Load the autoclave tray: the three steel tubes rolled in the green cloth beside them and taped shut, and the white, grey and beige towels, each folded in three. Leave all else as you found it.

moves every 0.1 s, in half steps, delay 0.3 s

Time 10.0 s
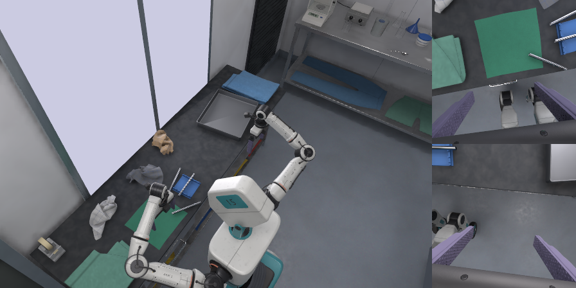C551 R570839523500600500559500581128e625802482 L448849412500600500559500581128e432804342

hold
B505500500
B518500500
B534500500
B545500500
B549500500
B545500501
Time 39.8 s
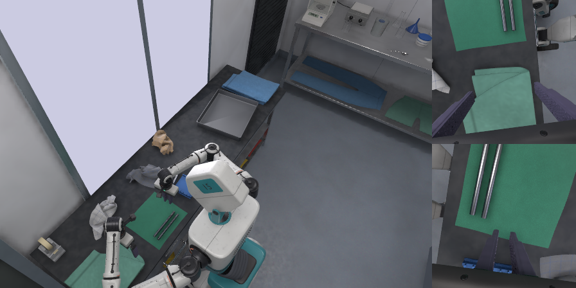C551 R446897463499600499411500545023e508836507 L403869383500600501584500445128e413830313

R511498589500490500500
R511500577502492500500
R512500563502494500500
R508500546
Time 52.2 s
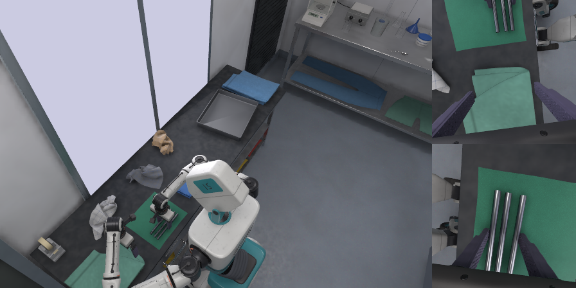C551 R443907430500600499417500555063e491841488 L403869383500600500584500445128e413829313

hold
R500500500500500500497
hold
R500500500500500500497
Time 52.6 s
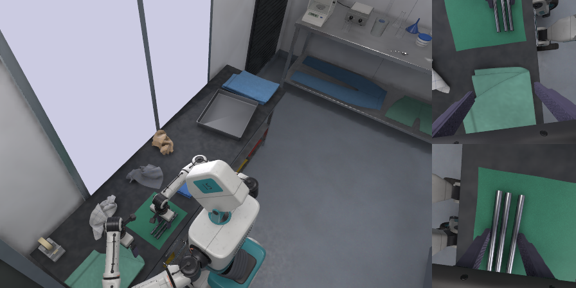C551 R443907430500600499417500555059e491841488 L403869383500600500584500445128e413829313

hold
hold
hold
R500500500500500500497
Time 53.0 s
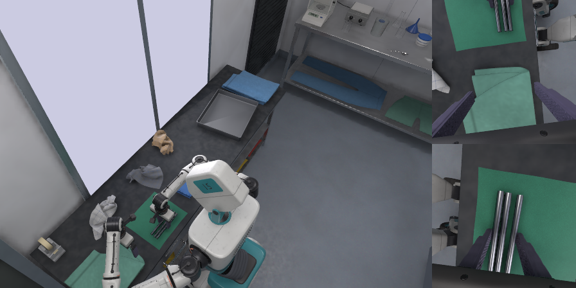C551 R443907430500600499417500555053e491841488 L403869383500600500584500445128e413829313

R500500500500500500496
R500500500500500500497
hold
R500500500500500500497
hold
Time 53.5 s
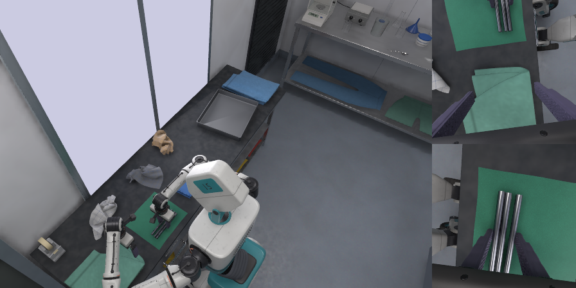C551 R443907430500600499417500555049e491841488 L403869383500600500584500445128e413829313

R500500500500500500497
hold
hold
hold
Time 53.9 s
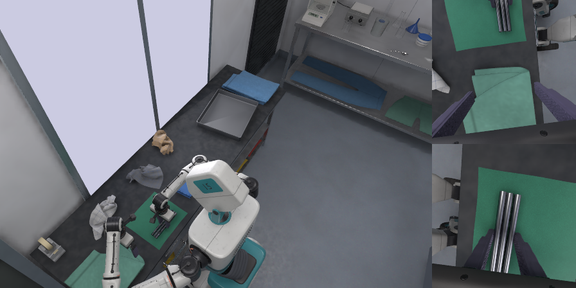C551 R443907430500600499417500555044e491841488 L403869383500600500584500445128e413829313

hold
hold
hold
hold
R500500500500500500510
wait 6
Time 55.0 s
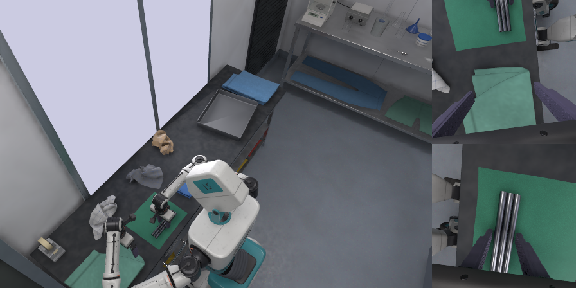C551 R443907430500600499417500555052e491841488 L403869383500600500584500445128e413829313

hold
R500492500 L511508506498500500489e497496504
R500482500e498496500 L524516514498500500477e497490506
R500476500e498484502 L533518520
R500476500 L537520521500500500466
R500480500 L543524524
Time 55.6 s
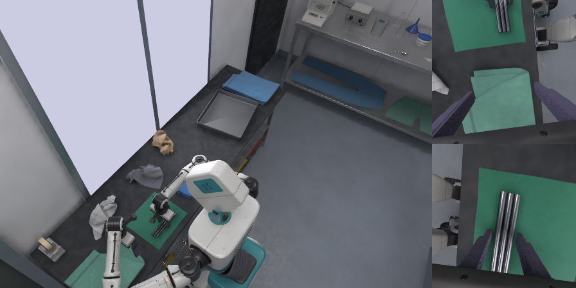C551 R443906430500600500417500555052e491841488 L405871384500600500584500445128e413829313

R502486500500500500496 L546528526500500500478
R506492503 L550528529
R513498506500500500492 L552530529502502498488
R523500510 L554530529
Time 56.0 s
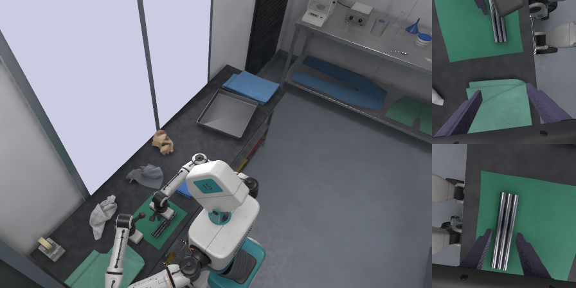C551 R443901430500600499417500555052e490838488 L414875389500600499584500445085e411829316

R533500512500500500487 L554532529500500500489
R540500515 L552532531
R544500518500500500496 L548532528500500500489
R545500520 L546532526500500498500
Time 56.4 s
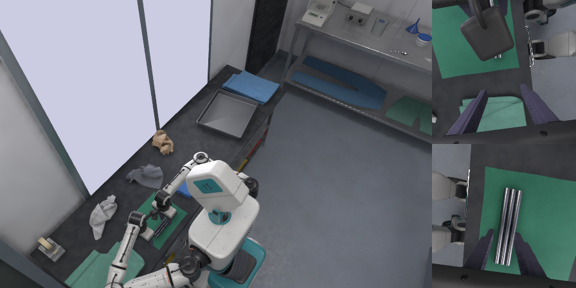C551 R445900431500600500417500555044e492838491 L423881394500600500583500445071e409832323

R544500518500500498496 L542532525500500498488
R540500517 L537534523
R536500514500500498495 L531532520500500500489
R527500511 L524530516
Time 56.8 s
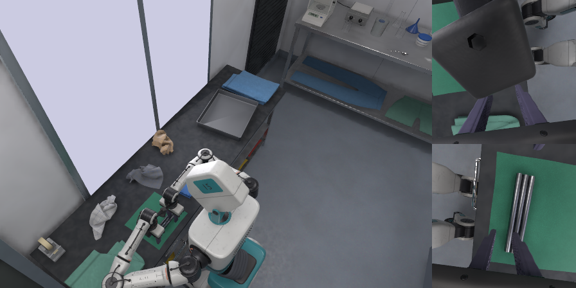C551 R456900436499600500417499555030e498839497 L435889402500600499583500445039e407835333

R517502507 L516530513
R510508504 L509532510
R504512503 L507532505e501508504
R500514500 L503528505
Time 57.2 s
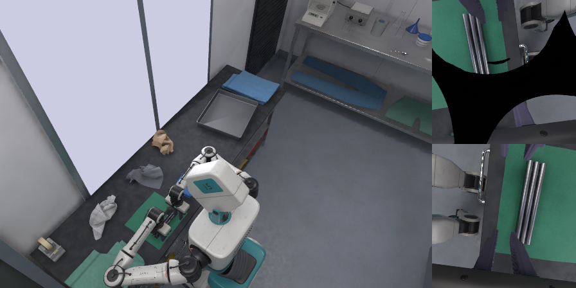C551 R462900438499600500417500555026e503839502 L441895405500600499583500445026e406839340

R500514500 L501522504
R500510500 L502514500
hold
hold
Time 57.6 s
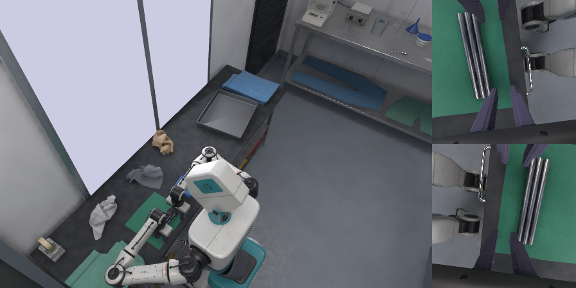C551 R463903439500600500417500555026e504840502 L442903407500600499583499445026e406842342

hold
R500504500 L500504500
R498508500 L500508500
R498512500 L498512500
R500512500 L498512502
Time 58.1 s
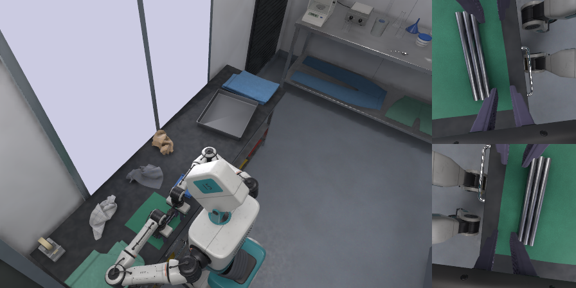C551 R463904439500600500417500555026e504841502 L443904407500600499583500445026e407843342

R500510500 L500510502
R500508500 L500508500
hold
L500502500
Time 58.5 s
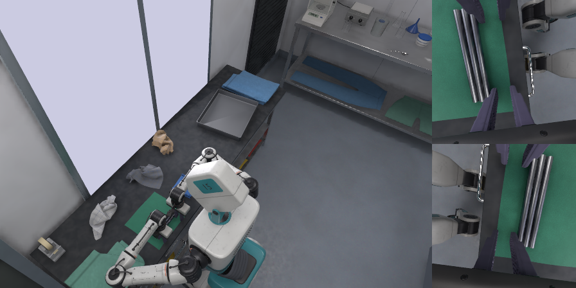C551 R463906439500600500417500555026e504842502 L442906407500600499583500445026e407844342

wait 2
R500502500
R500504500 L500502500
R500506500
R500508500 L500502500
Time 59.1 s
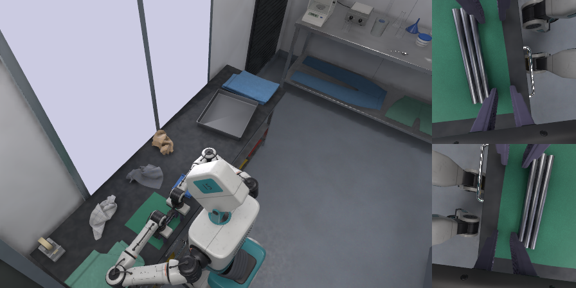C551 R463907439500600500417500555026e504843502 L442907407500600499583500445026e407844342

R500508500 L500502500
R500510500 L500504500
hold
hold
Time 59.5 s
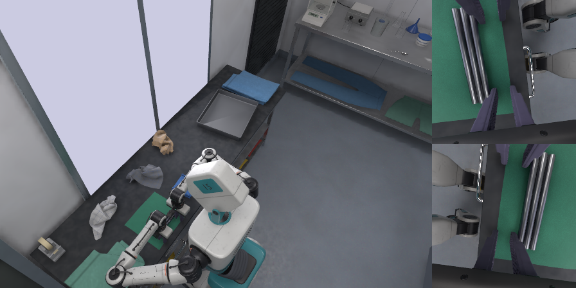C551 R463908439500600500417500555025e504843502 L442908407500600499583500445026e407845342

R500508500498500500497 L498502500500500500496
L498504500
R498508502500500500493 L498504502500500500492
L496504501
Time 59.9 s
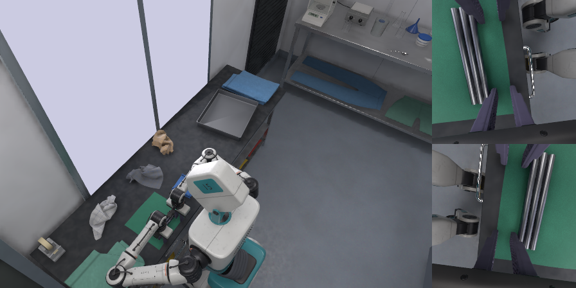C551 R463908439500600500417500555025e504843502 L443908407500600499583500445026e407845342

R497508504500500500490 L496504501500500500496
R495508503
R495506503498500498492 L496504501500500500496
L495504503
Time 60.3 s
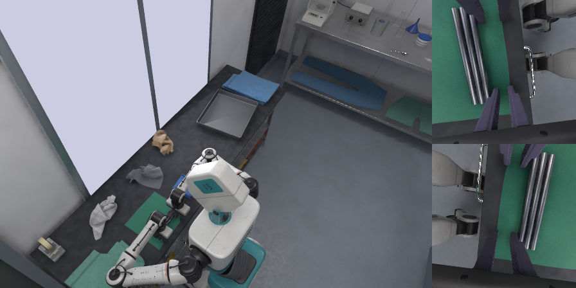C551 R463908439500600500417500555025e504843502 L442908407500600500583500445018e407845341

R498508502500500500497 L495504503498500500497
R497508504 L493504503
R498508502500500500497 L496504501500500500497
R497508504 L495504503
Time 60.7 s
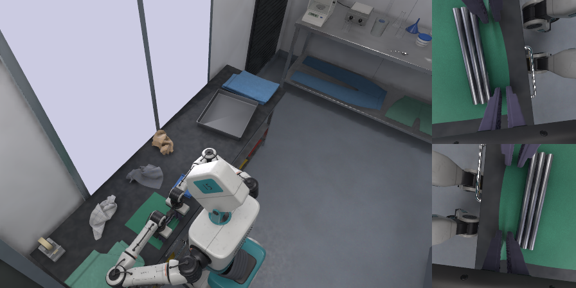C551 R462908439500600500417500555006e504843502 L442908408500600500583500445007e407845341

R498508502 L496506501
R497508504 L495506503
R495508503
hold
R495508503500500500500 L495504503
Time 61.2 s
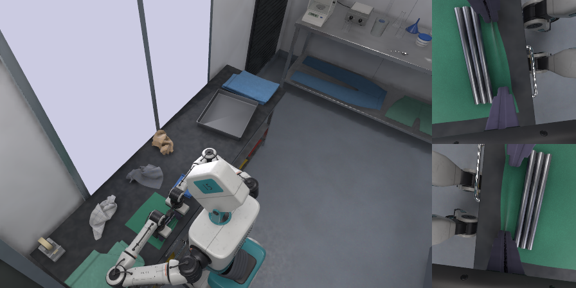C551 R462908440500600500417500555002e504843502 L441908408500600499583500444000e407845342

hold
L495506503
hold
hold
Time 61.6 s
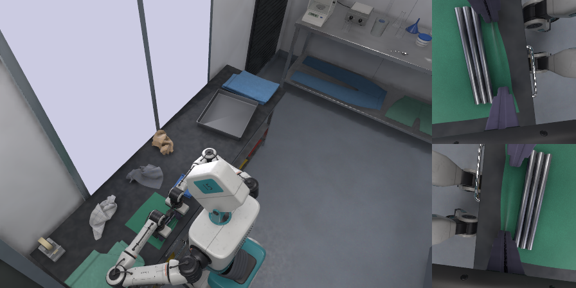C551 R462908440500600499417500555002e504843502 L441908408500600499583499444000e407845342

L498498502
L498496502
L498494502
L498494500500500500509
L500496500
L502500498502500502518
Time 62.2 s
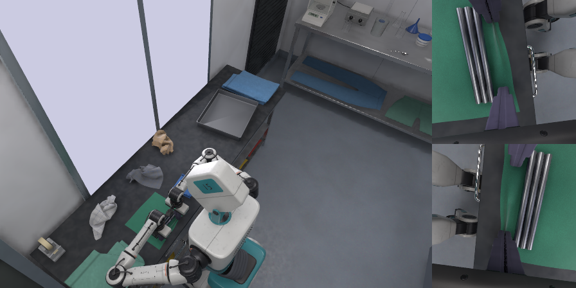C551 R462908440500600499417501555002e504843502 L441908408500600499583500444000e407845342

L504500499504498503500
L504500499504498503527
L502500498
L502502498502500502500
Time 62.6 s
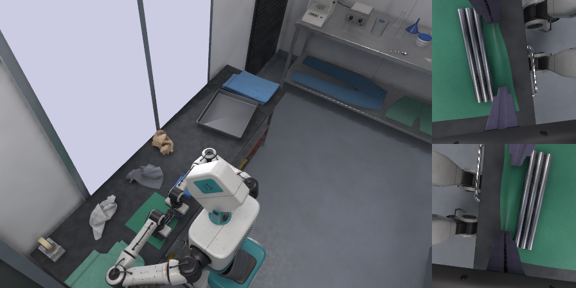C551 R462908440500600499417501555002e504843502 L441907408499600500583501445000e407844342

L502504498
L500506500
L498506500
L498506500
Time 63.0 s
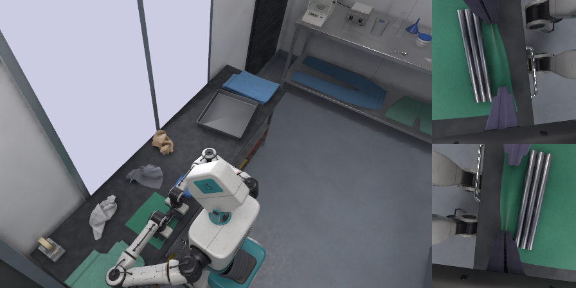C551 R462908440500600499417501555002e504843502 L442907408497600502584503445001e407844341

L500504502
L500502502
hold
hold
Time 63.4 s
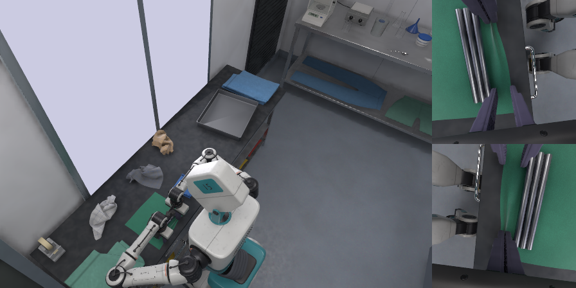C551 R462908440500600499417501555002e504843502 L442908408497600502584504445027e407845341

L500502500
L500504500
L498506500
L498508500
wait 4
L498508500500500500496
L498508502
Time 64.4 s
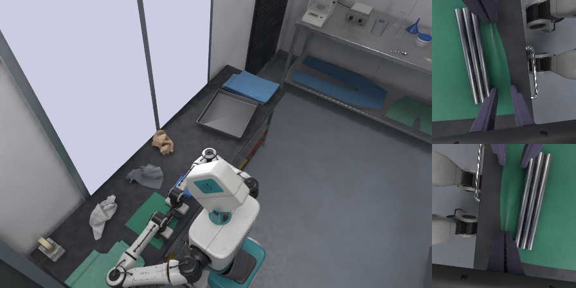C551 R462908440500600499417501555002e504843502 L442908408497600502584504445027e407845341

L498506502500500500492
L493506503
L493506505502500502496
L493506505
L493506505500500502495
hold
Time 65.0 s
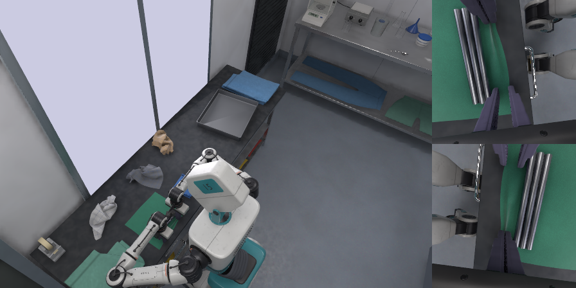C551 R462908440500600499417500555002e504843502 L442908408498600502584503445020e407845341

L493504505502500502497
L491504505
L493506503502500500497
L493506503
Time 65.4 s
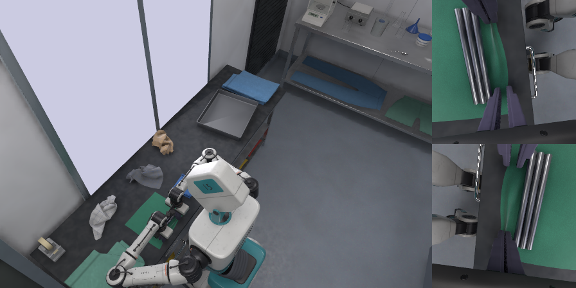C551 R462908440500600499417500555002e504843502 L442908408498600501584503445012e407845342

L493506503500498500495
L493506505
hold
L493504503502500502500
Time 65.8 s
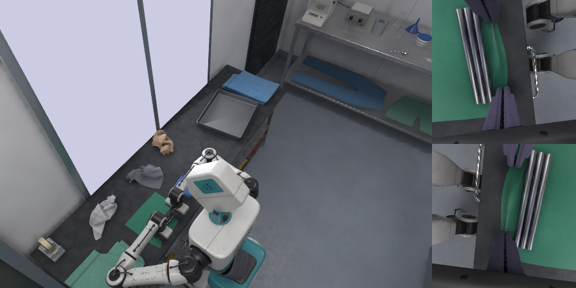C551 R462908440500600499417500555002e504843502 L441908408498600502583503445003e407845341

hold
hold
hold
hold
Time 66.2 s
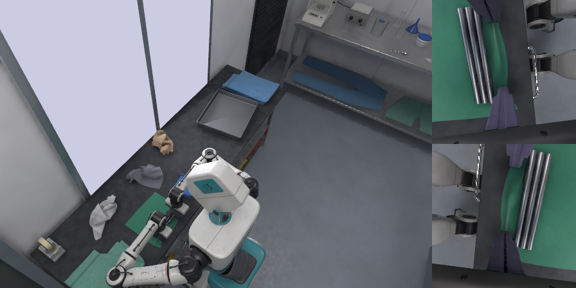C551 R462908440500600499417501555002e504843502 L441908409497600502584503446000e407845341

L498496502
L496490501
L498488502
L498488502500500500514
L500490500500502500509
L502496498498502500518
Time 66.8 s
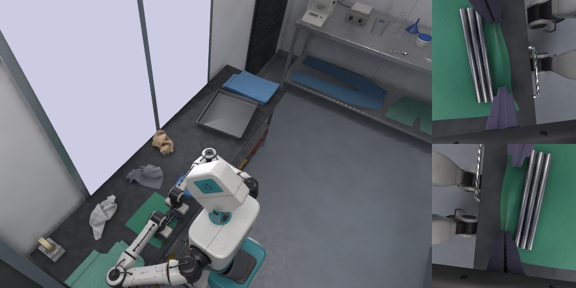C551 R462908440500600499417501555002e504843502 L440907409497600502584504446000e407845341

L502498498
L502500498498500498519
L502500498
L502500500498500498500
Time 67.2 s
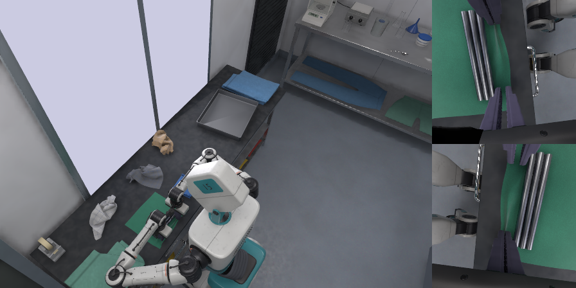C551 R462908440500600499417501555002e504843502 L441905409497600502583504445008e407844342

hold
hold
hold
L498506500
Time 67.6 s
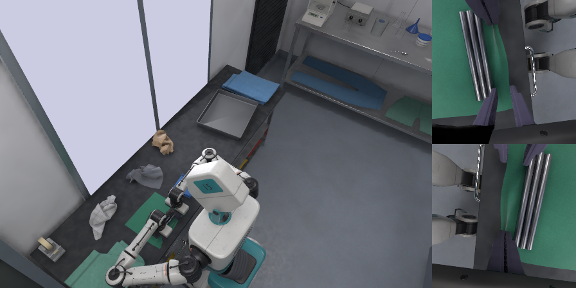C551 R462908440500600499417501555002e504843502 L441905408498600501583502445027e407844342

L498510500500500500497
L500512500
L500514500
L498514502
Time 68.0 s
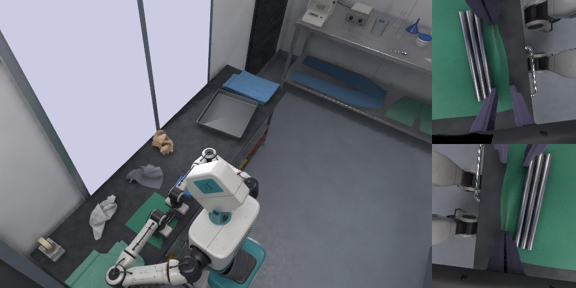C551 R462908440500600499417501555002e504843502 L441905408498600501583502445027e407844342

L498510502
hold
hold
hold
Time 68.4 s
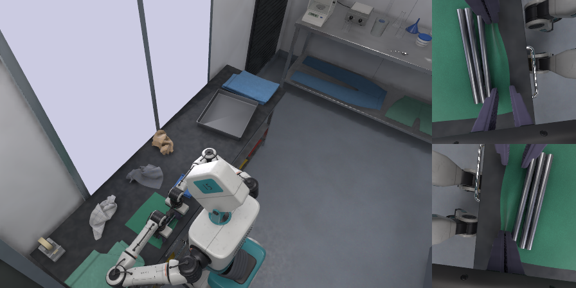C551 R462908440500600499417501555002e504843502 L441908408498600501583502445024e407845342

L500504500
L498506500
L498508500
L500508500500500500500
hold
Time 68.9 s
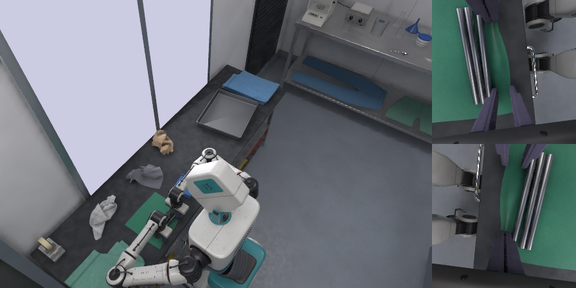C551 R462908440500600499417501555002e504843502 L441908408498600501583502445024e407845342

hold
hold
hold
L498508500500500500496
hold
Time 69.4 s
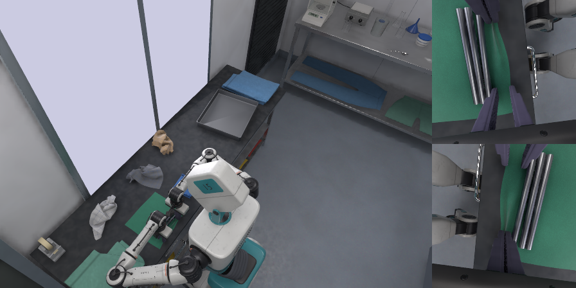C551 R462908440500600499417500555002e504843502 L441908408498600501583502445024e407845342

L498508502
hold
L495506503502500500495
hold
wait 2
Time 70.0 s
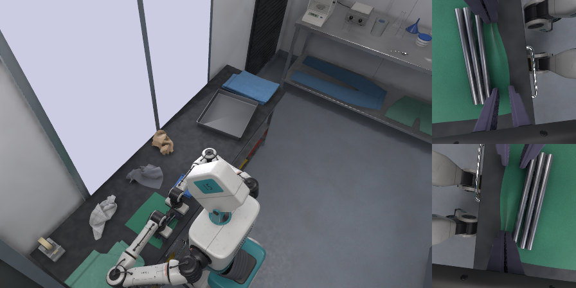C551 R462908440500600499417500555002e504843502 L441908408499600500583501445021e407845342

L493508503500500502496
hold
L493506503
hold
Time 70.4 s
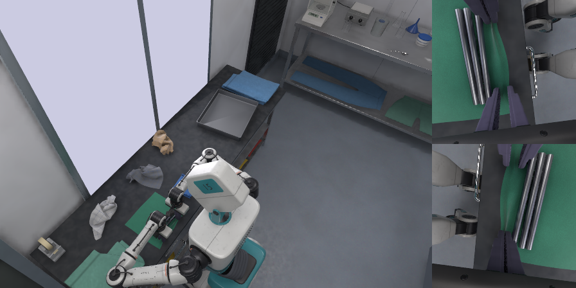C551 R462908440500600499417500555002e504843502 L441908408499600501583501444013e407845341

L493508503502498502496
hold
L493506503
hold
L493508503500500500497
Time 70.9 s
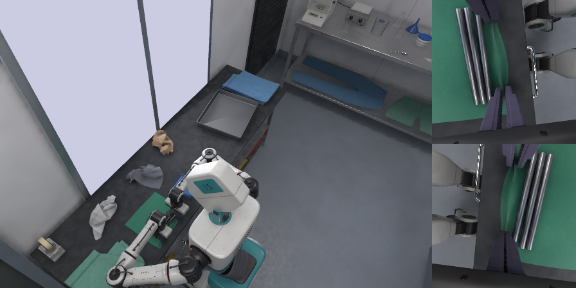C551 R461908440500600499417500555002e504843502 L441908409499600501583502445009e407845342

hold
L496506501502500500505
hold
L496506501500500502495
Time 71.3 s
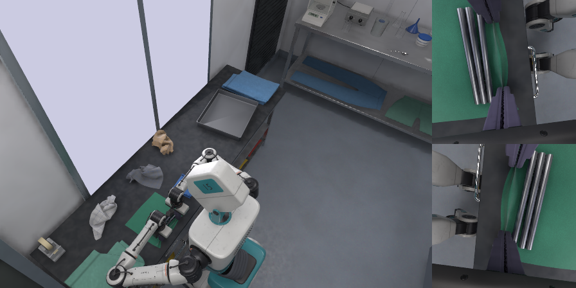C551 R462908440500600499417500555002e504843502 L441908409498600501583502445002e407845342

L495508503
hold
L496506501
hold
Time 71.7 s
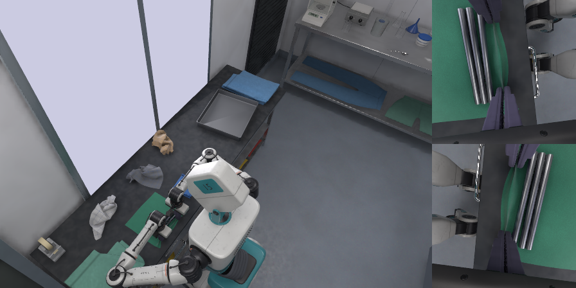C551 R462908440500600499417500555002e504843502 L441908409498600501583502445005e407845342

L496508501
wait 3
L496506501
hold
hold
R495504505500500500500 L496504501500500500500
R495500505 L496500501500500498500
R495496505500500498500 L494496501498500498500
R495492503498500498500 L496492501498500498500
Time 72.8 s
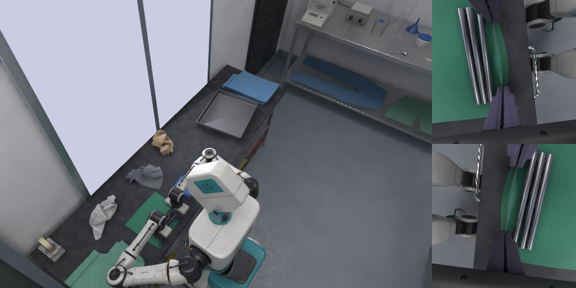C551 R462908440500600499417500555002e504843502 L441908409498600501583502445002e407845342

R496490501498500498500 L498488502498500498500
R496490501498500498500 L498488502497500495500
R496490501498500498500 L496490501497500493500
R497492504499500496500 L496492501497500493500
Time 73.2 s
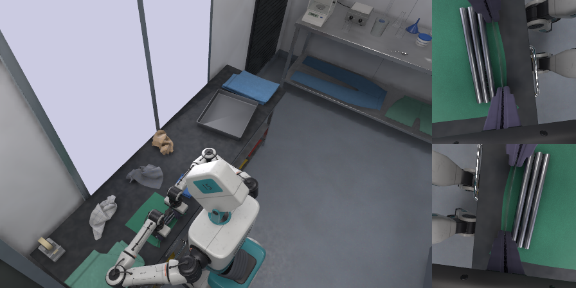C551 R461907440501600499416502555002e504843502 L440907409500600500583500445002e407845342

R495494503497500493500 L496494501497500495500
R493496503495500493500 L497494504495500493500
R495494503493500493500 L495496503493500491500
R495494503493500491500 L493496503491500490500
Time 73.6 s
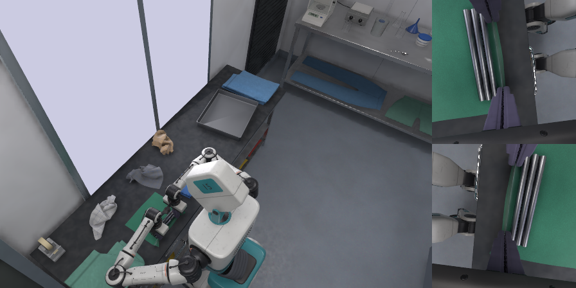C551 R460905441504600498417504555002e503842502 L439905409504600498583495445002e407844342

R493496505492500488500 L491496505491500490500
R493498505492500486500 L491496507492500488500
R493498505492500488500 L493496505492500488500
R493498505491500490500 L495496505494500489500
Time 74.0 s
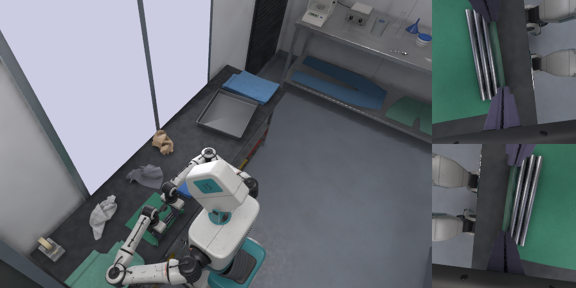C551 R458903442510599493417512555002e503842501 L438904410511599493583487445002e407843344

R493498505493500491500 L493498505494500489500
R491500505494500489500 L491500505493500491500
R491500507494500489500 L491502505491500490500
R493500507491500490500 L491502507491500490500
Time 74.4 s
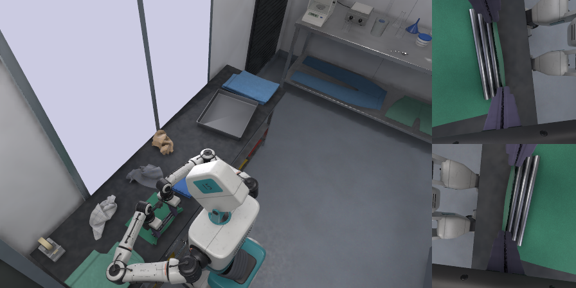C551 R457903443519597487419523554002e501843500 L436903411519597488581477446002e407844347

R491500507491500490500 L491500507492500488500
R491502507494500489500 L491500507494500489500
R491500507494500489500 L491502507493500491500e500492514
R491500507493500491500 L493502505493500493500e499488516
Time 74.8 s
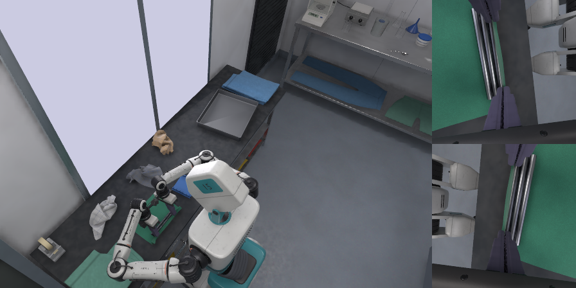C551 R455903444527595482421532552002e500843498 L434903412527595482579468448002e407844350

R493500505495500493500 L493500505495500493500
R493502505497500493500 L493500505495500493500e500490512
R495502503497500493500 L493500505495500493500
R495500503497500495500 L495500503497500495500
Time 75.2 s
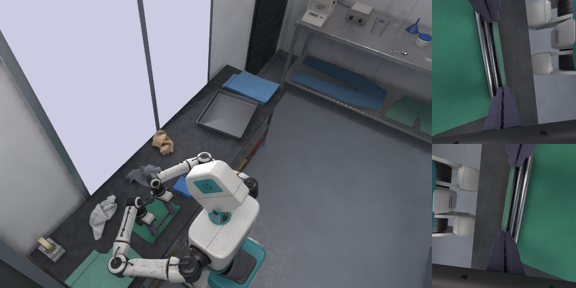C551 R453903445535591477424542550002e497844495 L433903414534591477576459450002e407843354

R498500502
hold
hold
hold
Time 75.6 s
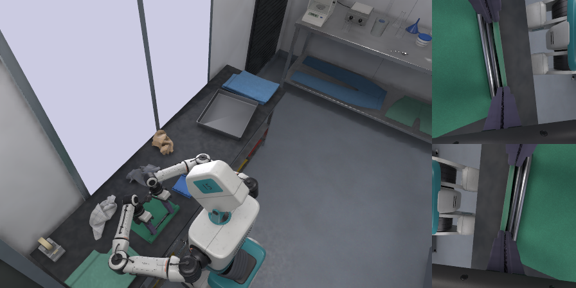C551 R452903446539589474426546549002e495844493 L431903415539589475574454451002e407842357

R498500502497500495500e495492495 L498500502497500495500
R496500501493500491500e488488488 L495500503493500491500e501492516
R495500503492500488500 L495500503492500488500
R495498505492500486500e482494477 L493498503492500486500e502492525
